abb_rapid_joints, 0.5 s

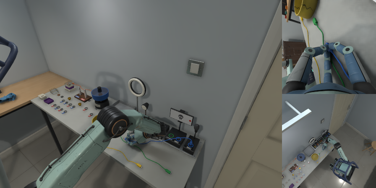R joints 15 44 81 46 82 37, 488 38 13, -20 77 -61, 16 -59 -79, 5, tips 0 -8 146, 11 1 146, -12 0 146. Torso joints 177. Base. Camera -34 -437 818, 68 49 -54, 58 -82 -1
MoveAbsJ [15.0,44.3,80.8,46.5,81.9,36.7], vmax, fine, tool0;
g_MoveTo 4.5;
Set_thumb [0.0,-7.7,146.2];
Set_index [10.8,1.2,145.9];
Set_middle [-12.2,0.1,146.5];
Set_torso [176.7];
Set_base [0.0,0.0,0.0];

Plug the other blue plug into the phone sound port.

MoveAbsJ [15.1,41.6,81.3,46.2,83.3,38.2], vmax, fine, tool0;
g_MoveTo 7.5;
Set_thumb [0.0,7.8,137.1];
Set_index [-11.6,-6.5,132.0];
Set_middle [12.1,-7.2,131.7];
Set_base [0.0,0.1,0.0];
